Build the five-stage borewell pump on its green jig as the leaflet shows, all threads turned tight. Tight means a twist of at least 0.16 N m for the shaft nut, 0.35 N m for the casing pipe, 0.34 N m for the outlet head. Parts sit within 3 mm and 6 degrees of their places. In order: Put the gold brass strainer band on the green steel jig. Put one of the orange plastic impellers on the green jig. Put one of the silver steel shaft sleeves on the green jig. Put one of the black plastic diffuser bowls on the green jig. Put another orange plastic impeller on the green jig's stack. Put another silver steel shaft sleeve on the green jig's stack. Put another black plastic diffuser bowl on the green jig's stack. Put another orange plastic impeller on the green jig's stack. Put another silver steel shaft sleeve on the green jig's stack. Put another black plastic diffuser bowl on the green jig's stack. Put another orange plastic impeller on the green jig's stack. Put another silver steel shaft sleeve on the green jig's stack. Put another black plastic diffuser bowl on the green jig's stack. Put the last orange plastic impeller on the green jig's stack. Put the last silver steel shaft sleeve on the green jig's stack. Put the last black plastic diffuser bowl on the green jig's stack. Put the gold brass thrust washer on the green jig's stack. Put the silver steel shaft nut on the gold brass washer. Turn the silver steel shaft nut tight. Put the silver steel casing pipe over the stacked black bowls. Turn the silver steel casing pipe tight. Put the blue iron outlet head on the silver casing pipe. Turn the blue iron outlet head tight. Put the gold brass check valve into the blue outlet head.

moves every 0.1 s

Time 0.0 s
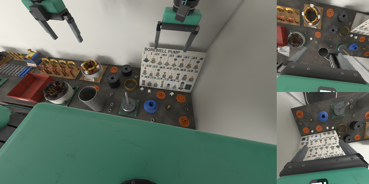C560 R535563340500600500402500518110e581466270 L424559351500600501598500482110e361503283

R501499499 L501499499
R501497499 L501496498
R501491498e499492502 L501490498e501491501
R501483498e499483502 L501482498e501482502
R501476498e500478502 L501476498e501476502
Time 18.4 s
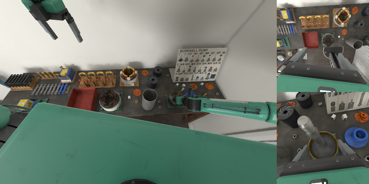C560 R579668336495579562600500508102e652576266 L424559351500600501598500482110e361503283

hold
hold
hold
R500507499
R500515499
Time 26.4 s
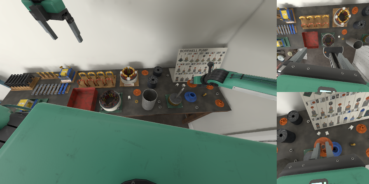C560 R601639354499586552600500502019e657554260 L424559351500600501598500482110e360503283

R468463477500497500500e502487495
R467462476500497500500e500489498
R467465476500497500500e499489501
R468476477500497500500e497490507
R469489478500497500500e497496510
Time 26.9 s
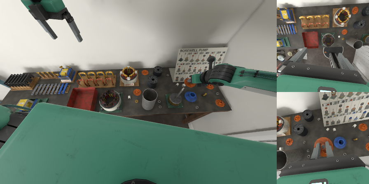C560 R584621341497586552600500507019e657548259 L424559351500600501598500482110e361503283

R479506485
R491519492499498501500
R498517498
R500509499500500500500
R500504498
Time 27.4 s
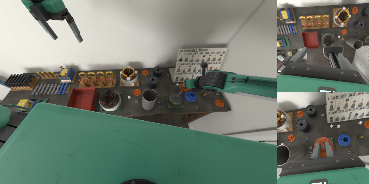C560 R578627338495586551600500509019e656551262 L424559351500600501598500482110e360503283

hold
R500500499
R500500499
hold
R500500499
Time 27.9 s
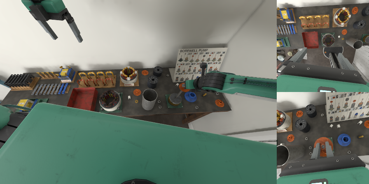C560 R578628337495586551600500509019e656551263 L424559351500600501598500482110e361503283

hold
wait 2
R500501499
R501503500
R501505500
R500505499
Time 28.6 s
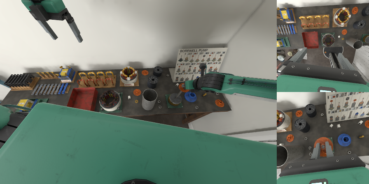C560 R578630338495586551600500509019e656552263 L424559351500600501598500482110e361503283

R500505498
R500505499
R500505499
R500505499
R500505499
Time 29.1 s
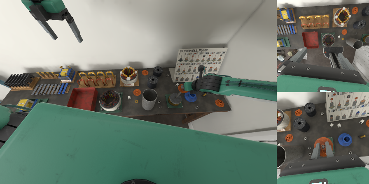C560 R578633338495586551600500509019e656553264 L424559351500600501598500482110e361503283

R500506499
R500505499
R500505499
R500505498
R500505498
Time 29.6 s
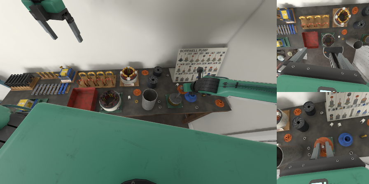C560 R579636338496586551600500509019e655555265 L424559351500600501598500482110e361503283

R500505498
hold
hold
hold
R500512499
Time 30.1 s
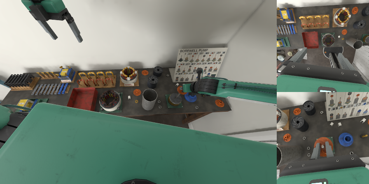C560 R579637338495586551600500509019e655556265 L424559351500600501598500482110e361503282

R500527499
R500538499
R500541498e494518511
R500541498
R500540498
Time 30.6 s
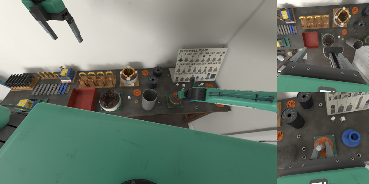C560 R579658338496586551600500509019e653565269 L424559351500600501598500482110e361503282

R500535498
R500527498
R499517498
R499510498
R500504498
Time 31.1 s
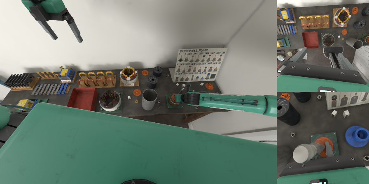C560 R578669338496586551600500509019e650573271 L424559351500600501598500482110e360504282

R500501498
hold
hold
R500499499
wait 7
R500499499500500500511
hold
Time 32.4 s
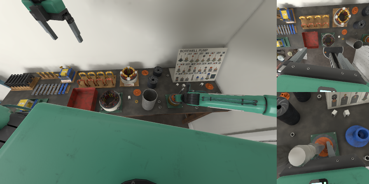C560 R579670338495586551600500509030e650573272 L424559351500600501598500482110e361503283

hold
hold
R500496499501500500506
R500485499502498500500
R500471499503496500500
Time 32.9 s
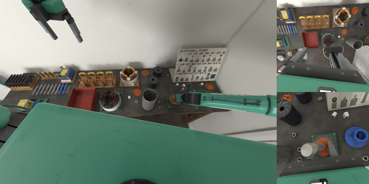C560 R579665338495585552599500511036e651572271 L424559351500600501598500482110e361503282

R499459499504494501500
R499451499505494501500
R500447499505493501500
R500447499505493501500
R498447499506493502500
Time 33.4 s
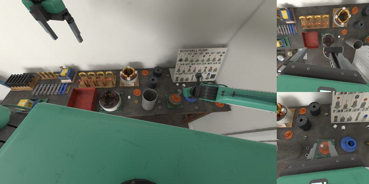C560 R578639338487580559597500523036e657559260 L424559351500600501598500482110e361504283

R493449499506492502500
R482455498505492502500e502481494
R470464498505493502500
R458482497505493502500
R451499497505494501500
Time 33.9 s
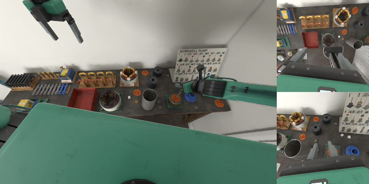C560 R564623337476574563593500536036e657553260 L424560351500600501598500482110e361504283

R451514496503496501500
R456524496
R467535497
R478543497501500500500
R489549497e486534514
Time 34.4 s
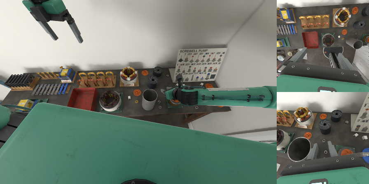C560 R546640336474572564593500538036e646568280 L424560351500600501598500482110e361504283

R497550497
R500550498
R500549498
R501547499
R501541499
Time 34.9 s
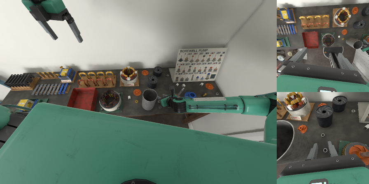C560 R545666336474572564593500538036e641584281 L424559351500600501598500482110e361504283

R500533499
R500526498
R501516499
R501508499
R500503499
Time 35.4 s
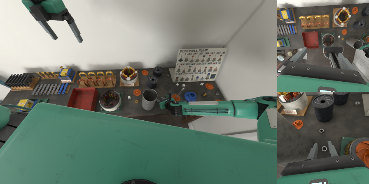C560 R545676336474572564593500538036e639592280 L424559351500600501598500482110e361504283

R500501499
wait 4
R501500499
hold
hold
R501500499
R501507499
R502515499
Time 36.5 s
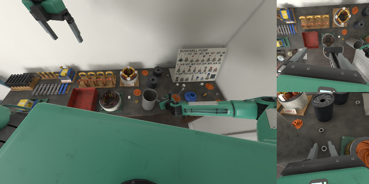C560 R546678336474572564593500538036e638593280 L424559351500600501598500482110e361504283

R501518498
R501516498
R500510499
R501506499
R500502499
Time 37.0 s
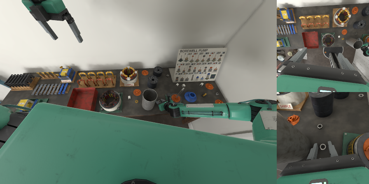C560 R546685336474572564593500538036e637597279 L424559351500600501598500482110e361504283

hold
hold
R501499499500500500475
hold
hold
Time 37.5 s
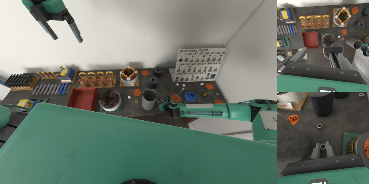C560 R546685335474572564593500538020e637597279 L424559351500600501598500482110e361504283

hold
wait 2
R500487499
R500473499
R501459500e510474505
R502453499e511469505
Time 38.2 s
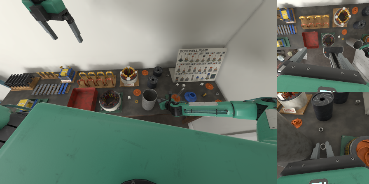C560 R546675335474572564593500538020e639591280 L424559351500600501598500482110e361504283

R505450500
R510449500
R517452500
R523454501
R528457501
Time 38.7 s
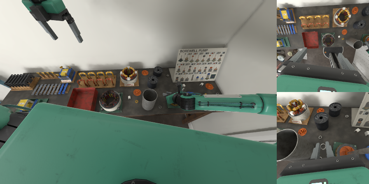C560 R553650336474572564593500538020e648573275 L424559351500600501598500482110e361504283

R532459502
R534460502
R534462502
R533466502
R531473501
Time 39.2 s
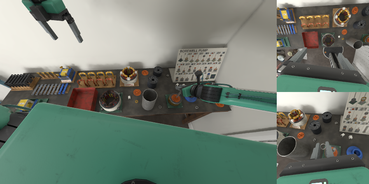C560 R570630337474572564593500538020e658555257 L424559351500600501598500482110e360504283

R525487501
R519500501
R510506500
R504506500
R500504499
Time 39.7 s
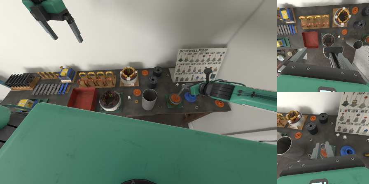C560 R578628338474572564593500538020e660553249 L424559351500600501598500482110e360503283

hold
R499500498
R500500499
hold
hold
hold
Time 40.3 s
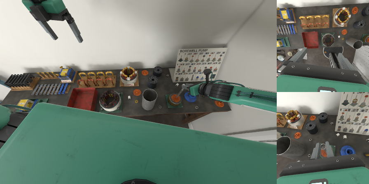C560 R578629338474572564593500538020e660554249 L424559351500600501598500482110e361504283

hold
hold
hold
R499499499
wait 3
R500500499
R500503499
R500504499
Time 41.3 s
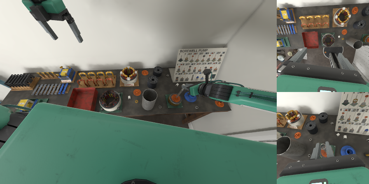C560 R578630338474572564593500538020e660554250 L424559351500600501598500482110e361503283

R500505499
R500505499
R500505499
R500505499
R500505499
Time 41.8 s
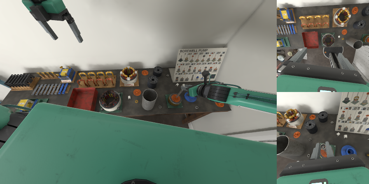C560 R578633338474572564593500538020e660555251 L424559351500600501598500482110e360503283

R500505499
R500505499
R500505499
R500505499
R500505498
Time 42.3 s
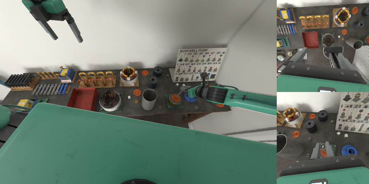C560 R578636338474572564593500538020e660557251 L424559351500600501598500482110e360503283

R500504498
hold
R500500499
hold
hold
R500511499
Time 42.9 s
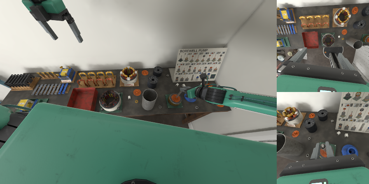C560 R578637338474572564593500538020e660558252 L424559351500600501598500482110e361504283

R500524499
R500534499
R499538499e494519514
R500539498
R500536498
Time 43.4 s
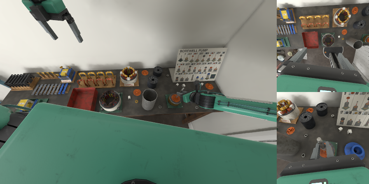C560 R578654338474572564593500538020e657567256 L424559351500600501598500482110e360503283

R500530498
R500523499
R500515499
R500509499
hold
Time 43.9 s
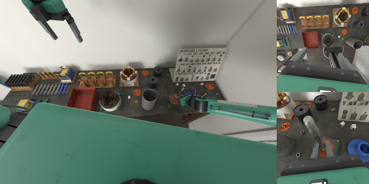C560 R578666338474572564593500538020e656574258 L424559351500600501598500482110e360503283

hold
hold
R500499499500500500511
hold
hold
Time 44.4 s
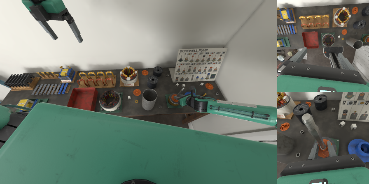C560 R578666338474572564593500538031e656574258 L424559351500600501598500482110e361503283

hold
R500493499500500500540
R500480499500500500540
R499466500500501500540
R499455500500503500539
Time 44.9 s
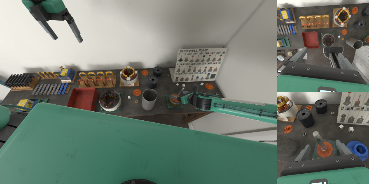C560 R578656338475572565593500537101e657569257 L424559351500600501598500482110e360503283

R495452504500504500500
R488453512500505500500
R479463521499505500500
R471476528498505499500
R465488533496505498500
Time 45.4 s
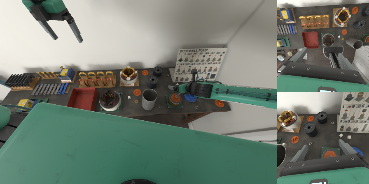C560 R568637348481574565596500528110e654560267 L424559351500600501598500482110e361503283

R463496535495505498500
R463500535495505499500e463497557
R464501535496505499500e460496553
R465501534496504499500
R464501535495505499500
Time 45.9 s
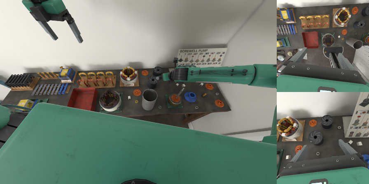C560 R549638367488580559598500520110e635559295 L424560351500600501598500482110e361504282

R465507534495505499500
R467515532496505499500
R473524526496504499500
R481531518496504499500
R490533509497504500500
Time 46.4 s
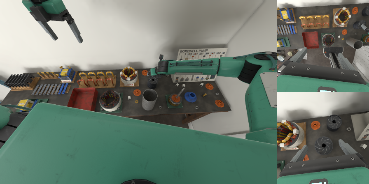C560 R535650381494585552599500511110e615564311 L424560351500600501598500482110e361504282

R497530502498503500500
R500522499
R501513499
R501506499
R501503499
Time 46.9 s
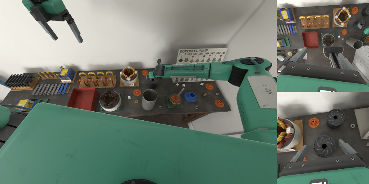C560 R534659381495586551600500509110e610571313 L424560351500600501598500482110e361504282

hold
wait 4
R502499498
hold
hold
hold
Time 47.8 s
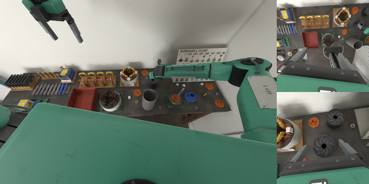C560 R534659381495586551600500509110e610571312 L424560351500600501598500482110e361504282

R501508499
R502518499
R502521498
R501518499
R500513499
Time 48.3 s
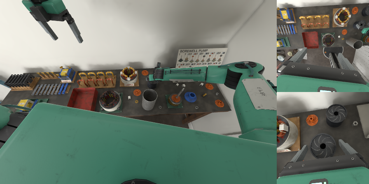C560 R535666381495586551600500509110e609576312 L424560351500600501598500482110e361504282

R501507499
R501503498
hold
hold
R500498499500500500476
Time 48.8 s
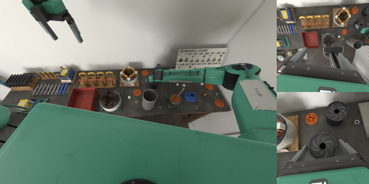C560 R535670381495586551600500509110e608578312 L424560351500600501598500482110e361504282

hold
hold
R501499499
hold
hold
R503487497
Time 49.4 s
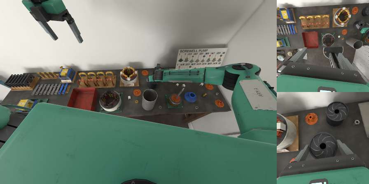C560 R535669381495586551600500509095e608578312 L424560351500600501598500482110e361504282

R507473493
R515464485
R523462477
R527463473e533473483
R529464471e533473480
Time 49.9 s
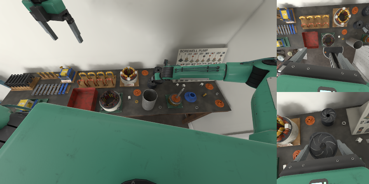C560 R544651372495585552600500510095e621566307 L424560351500600501598500482110e361504282

R530466470499501500500e534475476
R530466469e533478473
R530466469e533478470
R531466469e532478466
R531466470e532479463
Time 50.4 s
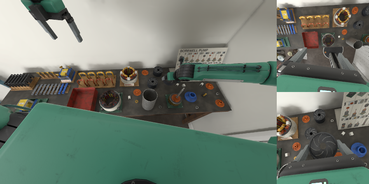C560 R560633356496586551600500509095e639553291 L424559351500600501598500482110e361503282

R531466470e529480461
R530467469500501500500e527481459
R530469469e525487456
R529480470e523494456
R527494473e519502460
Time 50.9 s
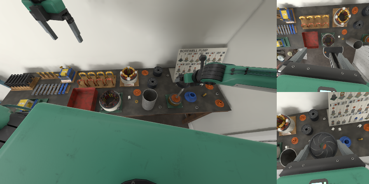C560 R574619342496586551600500508095e653546268 L424559351500600501598500482110e361504283

R518510482e510508477
R508519491e504508493
R502518498
R500512499
hold
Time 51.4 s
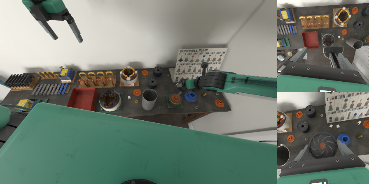C560 R579627337496586551600500508095e656549263 L424559351500600500598500482110e361503282

R500500498
hold
hold
hold
hold
